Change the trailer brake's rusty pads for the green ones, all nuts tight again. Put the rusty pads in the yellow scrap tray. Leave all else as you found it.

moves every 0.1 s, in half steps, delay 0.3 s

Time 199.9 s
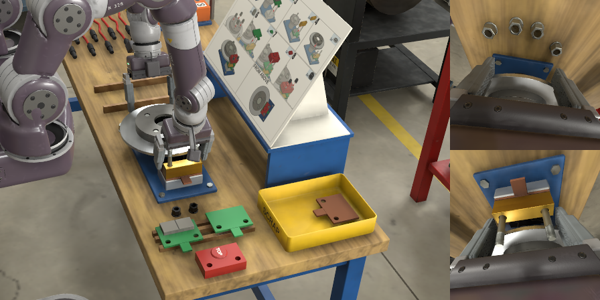C536 R489752580488595530407500464094e474633552 L471751631512595471593500537094e433636633

R477460549 L486460524
R465480572 L477480545
R462488583 L474492555
R460490583 L474496555
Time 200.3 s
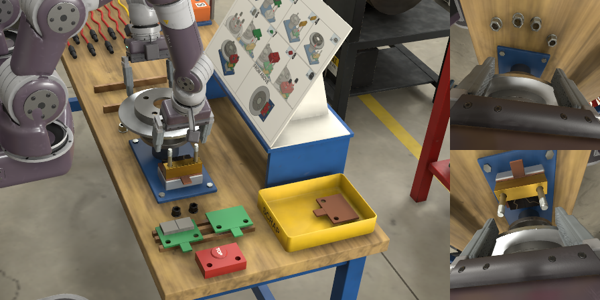C536 R488742582489595530407500464094e470624551 L470741633512595471593499537094e429628632

R460490583 L474494553
R460490583 L472494551
R460490581 L473494549
R462488583 L474494551
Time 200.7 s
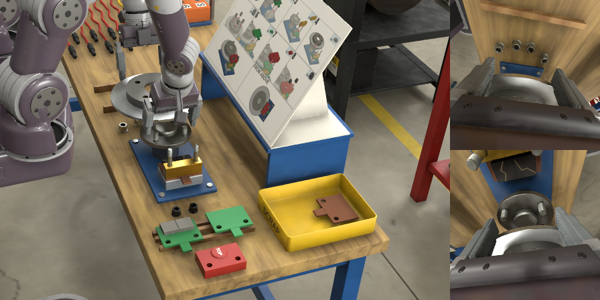C536 R481741597489595529406500465094e465624559 L463740649512595470594500535094e425628639

R459488585 L474494551
R459488585 L474496551
R459486585508494503500 L477496549
R459486585 L477494547
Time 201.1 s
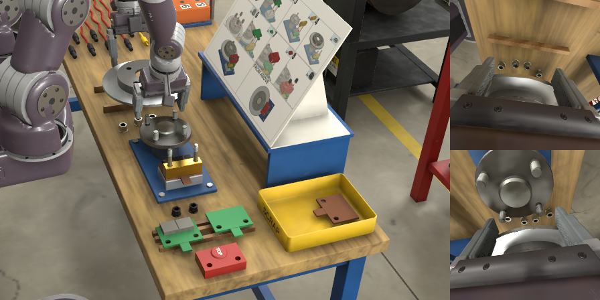C536 R474742612490595529406501466094e460625568 L456740664511595470594500535094e421630647

R459486585 L477494547
R460488583 L477498545
R460498581 L478508543
R463508575 L480520538
